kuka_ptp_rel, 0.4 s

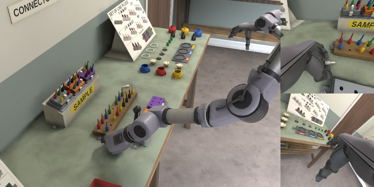R joints 0 -10 110 -11 -60 2, 514 -233 142, 23 0 -97, 97 -10 23, 96, tips 15 -12 123, 26 105 124, 5 106 125, -16 106 122, -40 102 103. L joints -3 41 62 42 -24 55, 431 641 2, 41 -34 -85, -50 -86 10, 11, tips 15 -28 108, 23 -65 110, 5 -43 74, -11 -40 66, -27 -38 59. Torso joints 547. Base. Camera -255 1096 786, 64 -53 -56, -64 -77 0

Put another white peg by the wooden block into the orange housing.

R: PTP_REL {A1 -0.02, A2 0.07, A3 0.04, A4 0.04, A5 -0.03, A6 0.01}
L: PTP_REL {A1 0.47, A2 -0.33, A3 -0.76, A4 0.40, A5 0.22, A6 -0.90}
L: GRIP(9.3)
L: SET_thumb({thumb_x 0.1, thumb_y -2.7, thumb_z -0.1})
L: SET_index({index_x 0.3, index_y 1.6, index_z 0.1})
